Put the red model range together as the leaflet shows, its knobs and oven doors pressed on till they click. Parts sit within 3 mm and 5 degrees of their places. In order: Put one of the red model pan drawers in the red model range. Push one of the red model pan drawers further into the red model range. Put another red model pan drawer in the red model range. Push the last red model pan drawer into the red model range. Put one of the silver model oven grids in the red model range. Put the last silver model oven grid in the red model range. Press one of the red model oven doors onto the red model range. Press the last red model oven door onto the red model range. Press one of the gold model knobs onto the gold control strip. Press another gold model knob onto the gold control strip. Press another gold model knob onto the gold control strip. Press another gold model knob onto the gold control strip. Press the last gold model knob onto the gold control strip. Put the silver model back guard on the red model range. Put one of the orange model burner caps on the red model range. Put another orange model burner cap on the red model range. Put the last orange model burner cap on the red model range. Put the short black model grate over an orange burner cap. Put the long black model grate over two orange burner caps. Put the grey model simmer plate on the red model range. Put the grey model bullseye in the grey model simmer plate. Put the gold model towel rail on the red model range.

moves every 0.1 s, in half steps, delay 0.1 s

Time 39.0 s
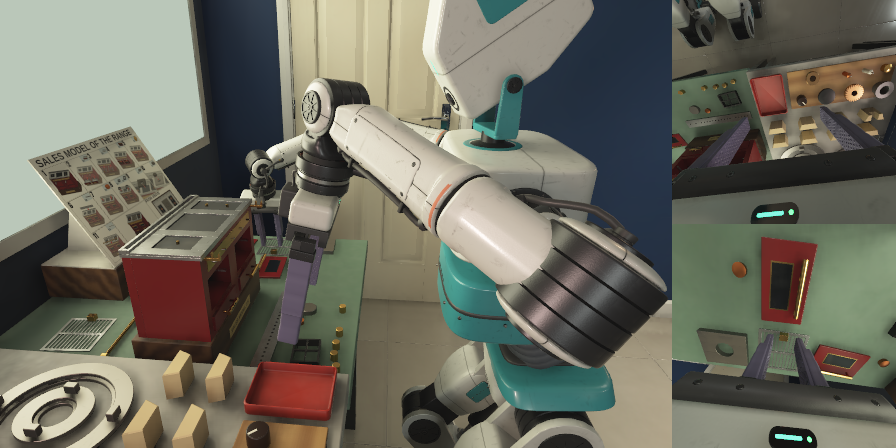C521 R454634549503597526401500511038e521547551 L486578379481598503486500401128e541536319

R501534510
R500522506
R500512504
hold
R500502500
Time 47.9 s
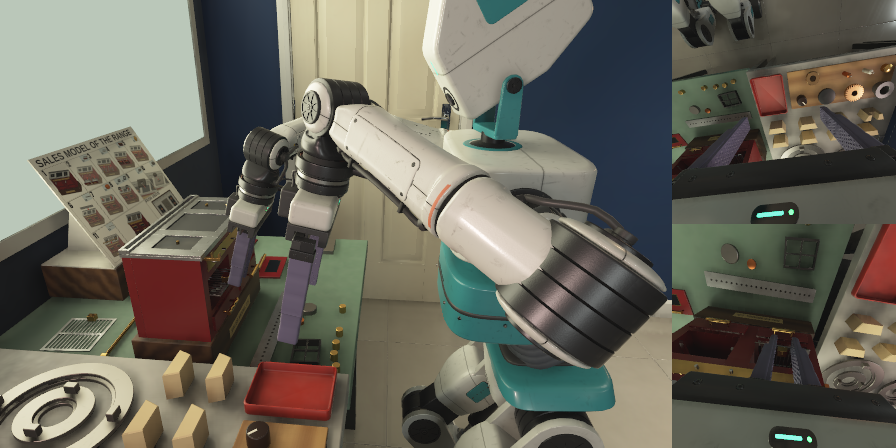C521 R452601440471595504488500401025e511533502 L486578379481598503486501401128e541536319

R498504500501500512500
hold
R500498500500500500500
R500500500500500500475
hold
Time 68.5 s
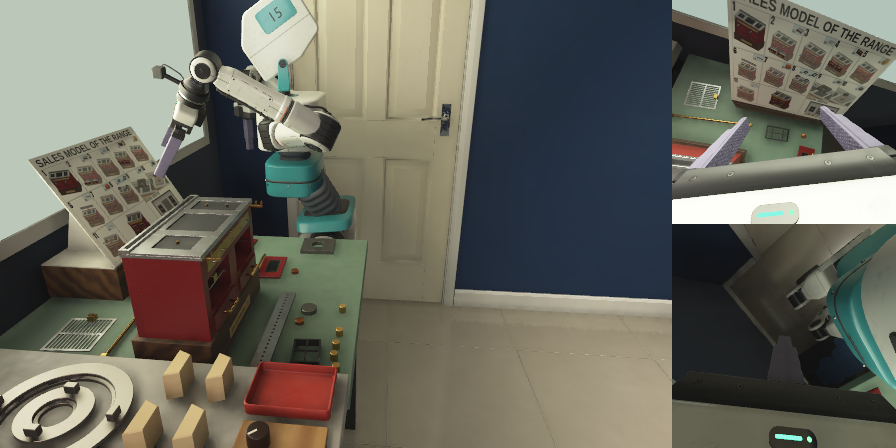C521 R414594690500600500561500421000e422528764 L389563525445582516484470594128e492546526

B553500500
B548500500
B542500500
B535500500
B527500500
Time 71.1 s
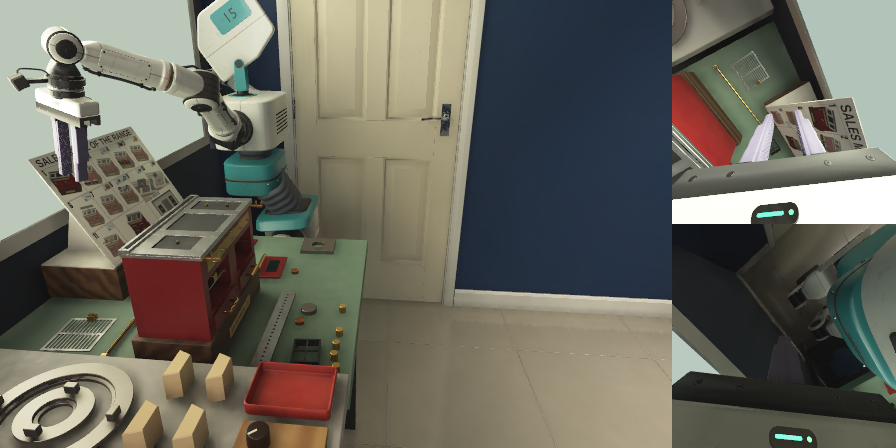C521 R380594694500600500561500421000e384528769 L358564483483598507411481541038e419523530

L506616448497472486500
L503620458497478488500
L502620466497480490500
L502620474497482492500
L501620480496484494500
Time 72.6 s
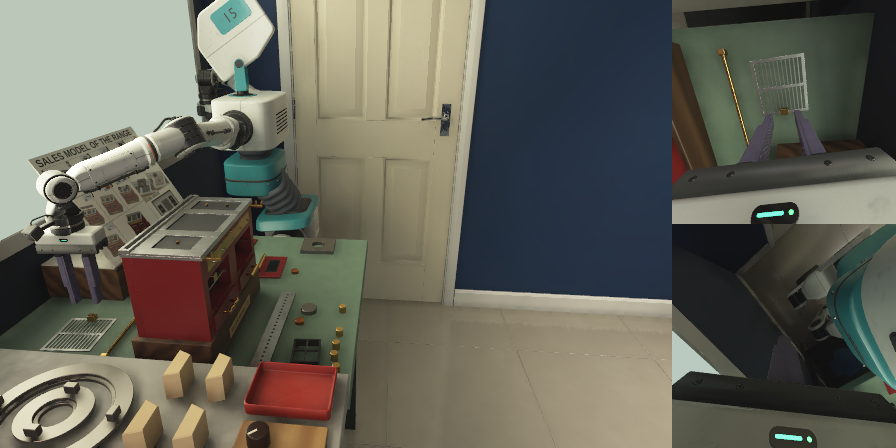C521 R380594694500600500561500421000e384528769 L360629467500600500400500505038e408548522

L498532502
L498540500
L500542502
L500534500
L500524500
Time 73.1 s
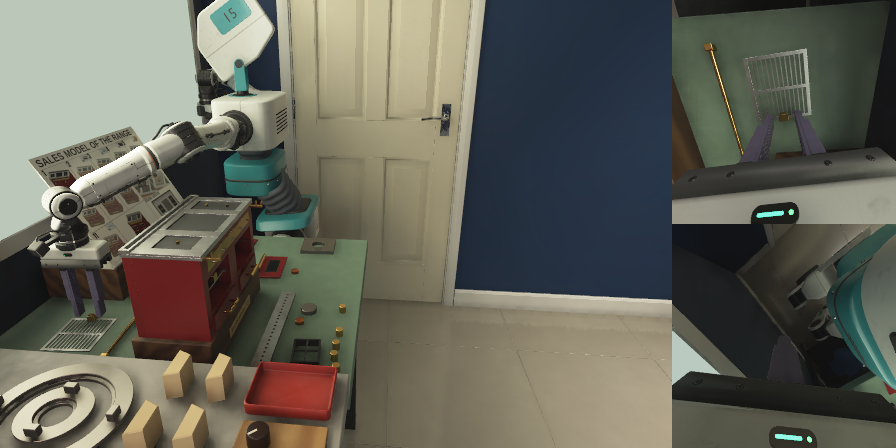C521 R380594694500600500561500421000e384528769 L359639467500600500400500505038e408551522

L500514500
hold
L500502500
hold
hold
L500500500500500500462
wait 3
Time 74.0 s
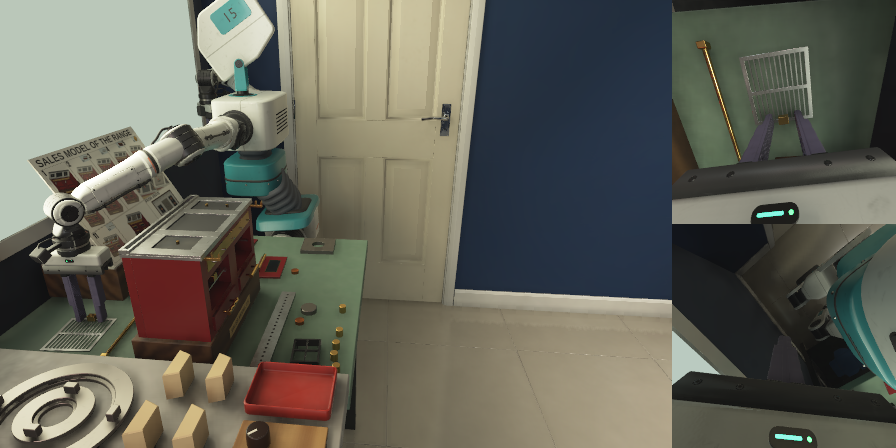C521 R380594694500600500561500421000e384528769 L359641467500600500400500505038e407553522

hold
hold
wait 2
L500490500
L500478500
L500460500
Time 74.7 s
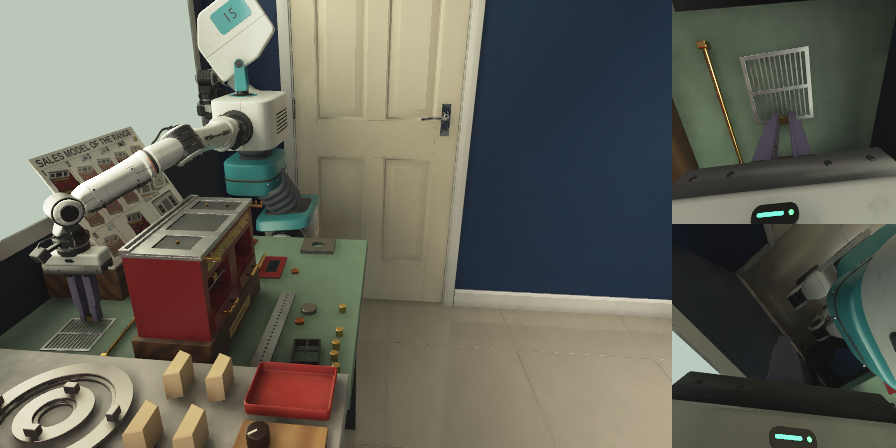C521 R380594694500600500561500421000e384528769 L359641467500600500400500505017e407552522

L502444500
L510418499498502504500
L522394500498506506500e543430513
L532384502497506508500e553430516
L540386503497506508500e557434520
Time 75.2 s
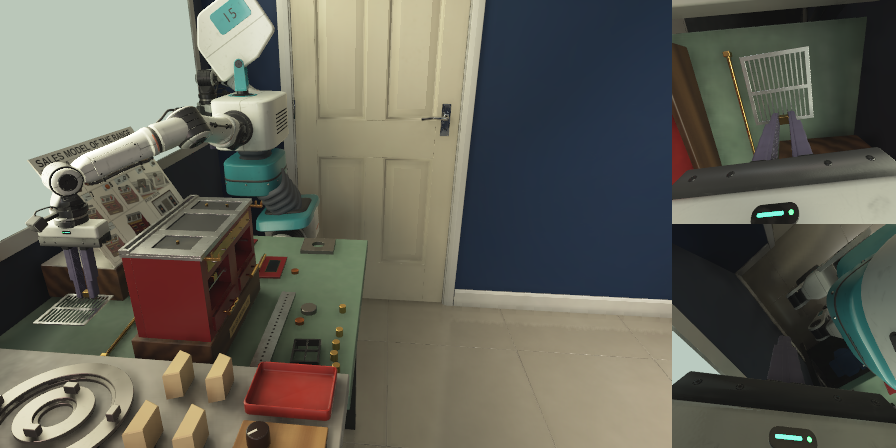C521 R380594694500600500561500421000e384528769 L362622467497600498400497507017e413540523

L546390501495508508500e555440522
L548390501496508506500
L550390501496506506500
L550392503495506508500
L550398501495508508500
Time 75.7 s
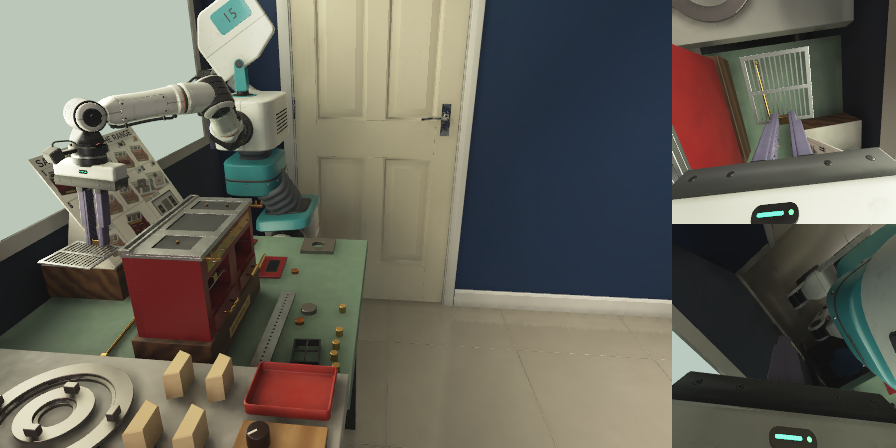C521 R380594694500600500561500421000e384528769 L374591468490599494401491514017e428524530

L548406501495508508500
L536430500496506506500
L522456502496504504500
L508480501498502502500
hold
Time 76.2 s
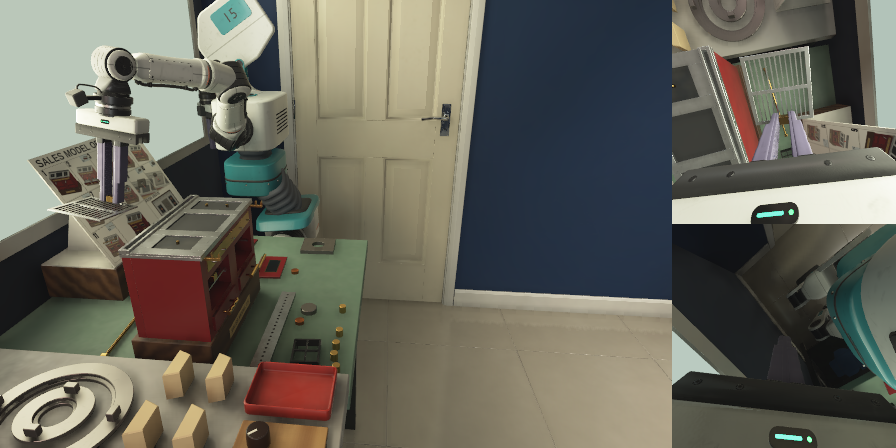C521 R380594694500600500561500421000e384528769 L385569468483598490403485521017e437517536

hold
hold
B499500500
B494500500
B485500500
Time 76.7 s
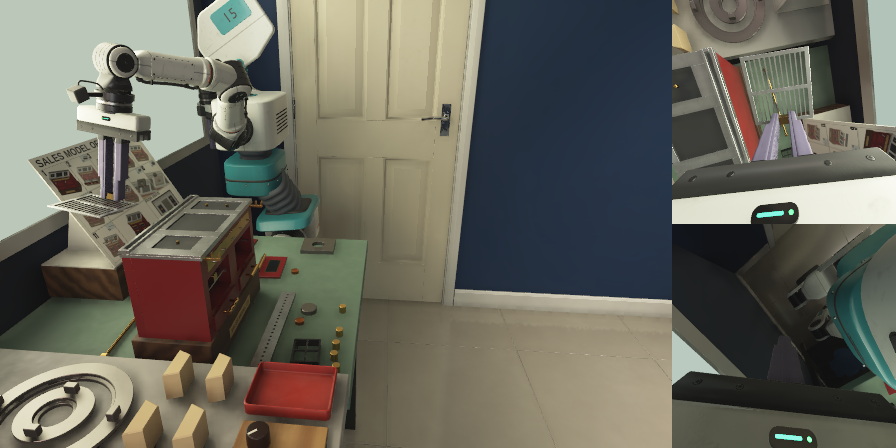C521 R380594694500600500561500421000e385528769 L385568468483598490403485521017e437517536

B474500500
B463500500
B454500500
B447500500
B442500501
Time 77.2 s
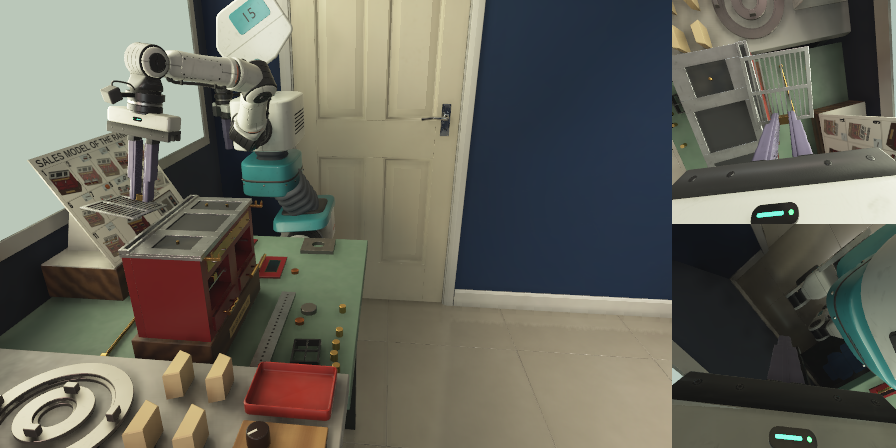C521 R399594692500600500561500421000e400528767 L404568466483598490403485521017e453517534

B438500501
B435500500
B435500500
B436500500
L500500500 B440500500
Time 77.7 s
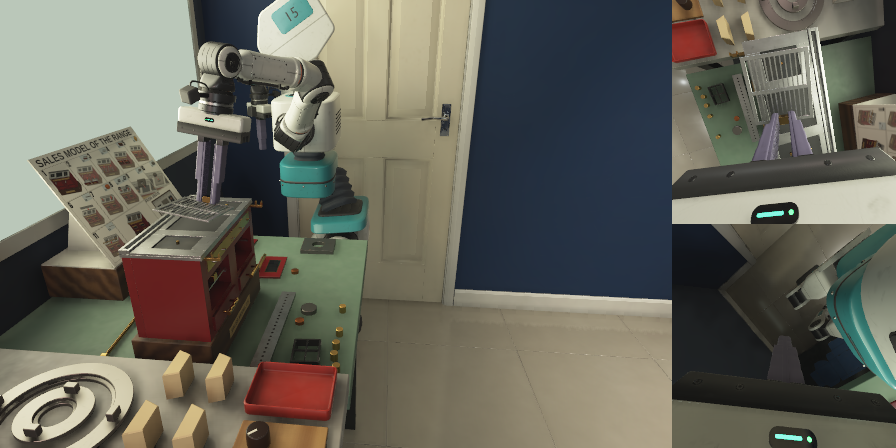C521 R434593687500600500561500421000e435528763 L439568461483598490403485521017e488517530

B445500500
B451500501
B459500501
B469500500
B479500500
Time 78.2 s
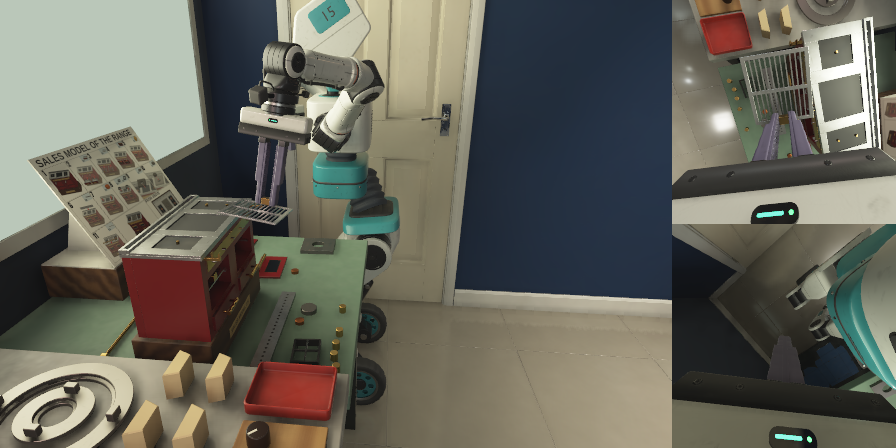C521 R461593684500600500561500421000e463528759 L467568457482598490403485521017e517517526

B490500500
hold
hold
hold
hold
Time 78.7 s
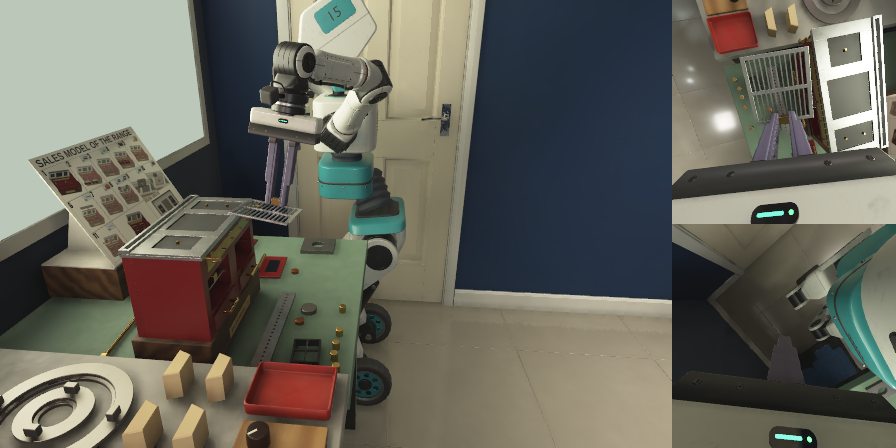C521 R464594683500600500561500421000e469528758 L470568457483598490403485521017e522517526

hold
hold
L512496501498510498500
L528490502498522496500
L548488505497538492500
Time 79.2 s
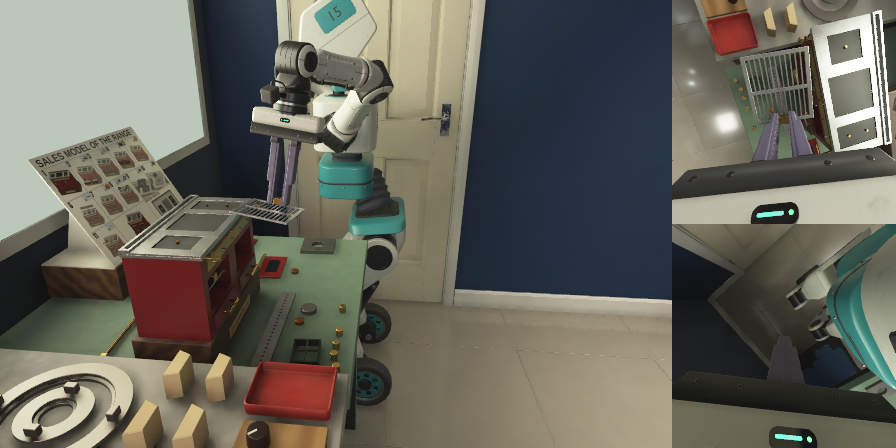C521 R465594683500600500561500421000e469528758 L472568457483598490404486526017e523517526

L561490512495554488500
L565498520495562488500
L558506526497566488500
L550518529499568488500
L540528531499568488500
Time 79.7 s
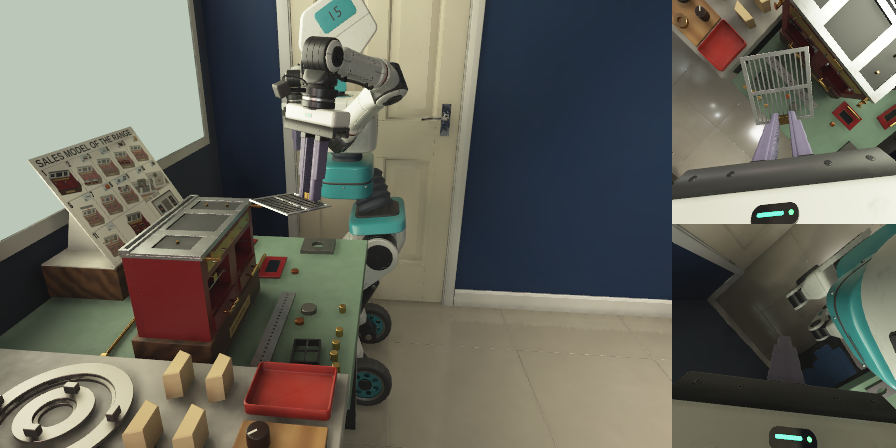C521 R465594683500600500561500421000e469528758 L488568462489599494431497573017e532519528

L528542532499566488500
L516556533501566488500
L498578532503566490500
L480594529503562492500
L462602523502550494500
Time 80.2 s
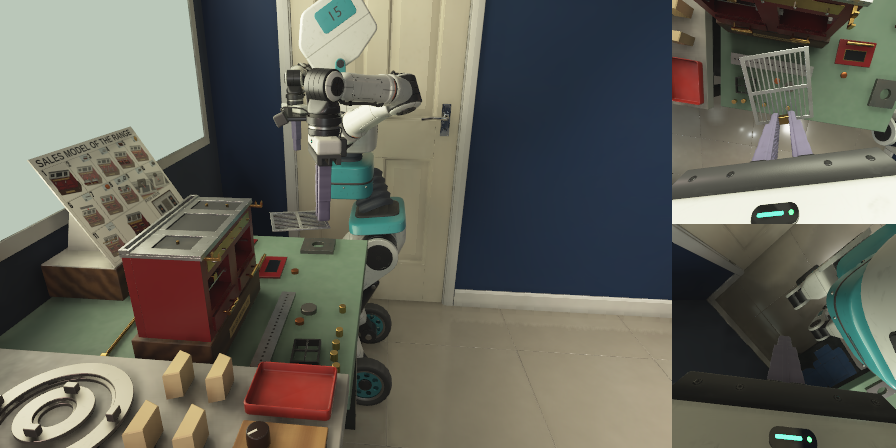C521 R465594683500600500561500421000e469528758 L492584471497600498488501599017e541525530

L451596519502538496500
L447562512502522498500
L449522509500508500500
L460500505
L474498504
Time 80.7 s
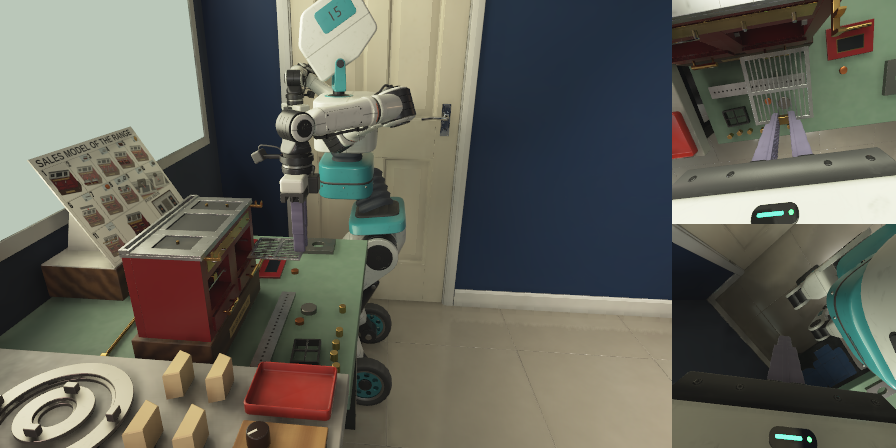C521 R465594683500600500561500421000e469528758 L479601475500600500513500599017e537531524

L488498501
hold
hold
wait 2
L498500500
L494500502
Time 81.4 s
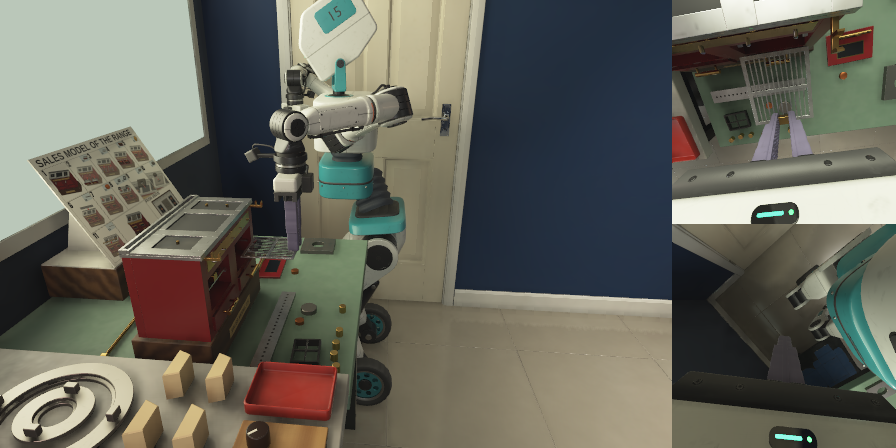C521 R465594683500600500561500421000e469528758 L477601475500600500513500599017e535531523

L492500501
L490498501
L490498501
L490500501e494510494
L488500501e494510494
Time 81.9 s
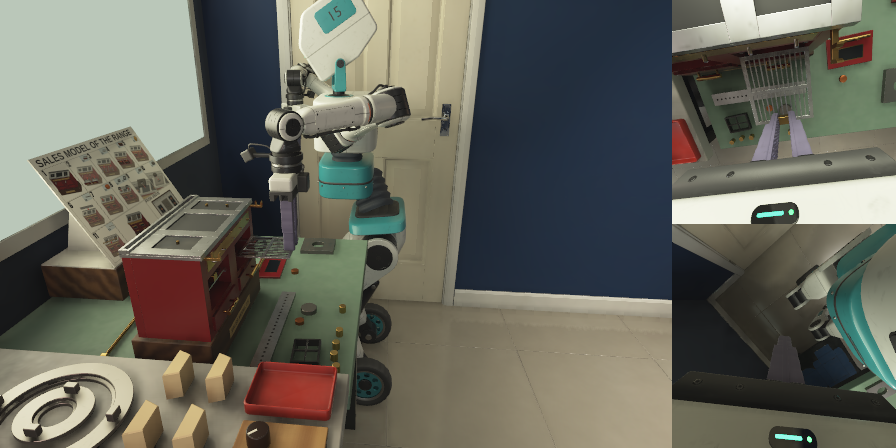C521 R465594683500600500561500421000e469528758 L475601475500600500513500599017e534531522

L488500501e494504496
L490500501e492500495
L492500501e494500498
L494500502
hold
